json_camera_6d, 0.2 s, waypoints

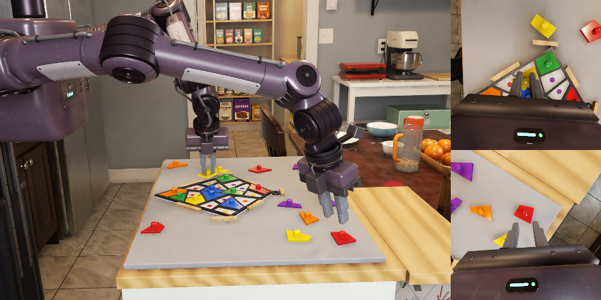R 219 127 847, 27 86 44, 59 21 -78, 27. L -47 50 1181, 1 82 57, 100 -2 1, 13. Base. Camera 443, -2 -96 -28
{"right": {"position": [0.219, 0.127, 0.847], "rotation": [0.761, -0.468, 0.450, 0.591, 0.211, -0.779], "gripper": 0.027}, "left": {"position": [-0.047, 0.050, 1.181], "rotation": [-0.024, -0.568, 0.823, 1.000, -0.024, 0.012], "gripper": 0.013}, "base": [0.000, 0.000, 0.000]}

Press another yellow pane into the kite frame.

{"right": {"position": [0.231, 0.137, 0.860], "rotation": [0.761, -0.466, 0.451, 0.591, 0.211, -0.779], "gripper": 0.027}, "left": {"position": [-0.046, 0.061, 1.192], "rotation": [-0.023, -0.567, 0.823, 1.000, -0.023, 0.012], "gripper": 0.000}, "base": [0.000, 0.000, 0.000]}
